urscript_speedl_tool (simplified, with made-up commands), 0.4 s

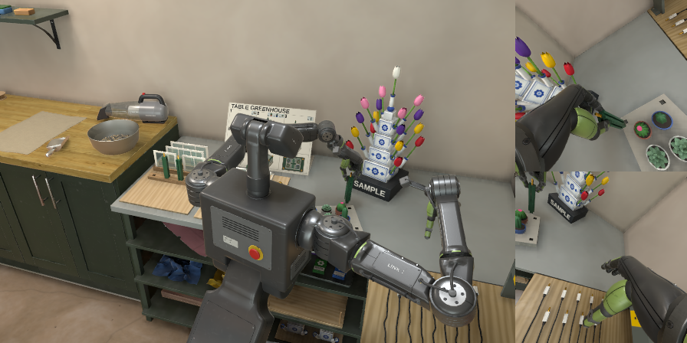R 514 811 996, 0 100 0, 54 0 84, 96, tips 15 -12 123, 21 106 124, 4 106 125, -13 107 122, -28 104 102. L 348 892 1381, 0 100 0, -100 0 -5, 6, tips 15 -33 124, 15 -61 125, 7 -45 63, -10 -42 56, -22 -42 51. Base. Camera 1065, -1 53 85, 100 1 0

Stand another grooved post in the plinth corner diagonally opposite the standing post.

right: speedl(in_tool([0.001, 0.000, 0.000, 0.00, 0.00, 0.00]), a=5)
right: rq_move(0)
right: set_thumb([0.000, 0.000, 0.000])
right: set_index([0.000, 0.000, 0.000])
right: set_middle([0.000, 0.000, 0.000])
right: set_ring([0.000, 0.000, 0.000])
right: set_little([0.000, 0.000, 0.000])
left: speedl(in_tool([0.012, -0.026, 0.028, -0.01, -0.02, 0.02]), a=5)
left: rq_move(255)
left: set_thumb([0.000, 0.000, 0.000])
left: set_index([0.000, 0.000, 0.000])
left: set_middle([0.000, 0.000, 0.000])
left: set_ring([0.000, 0.000, 0.000])
left: set_little([0.000, 0.000, 0.000])
set_base([0.000, 0.000, 0.000])
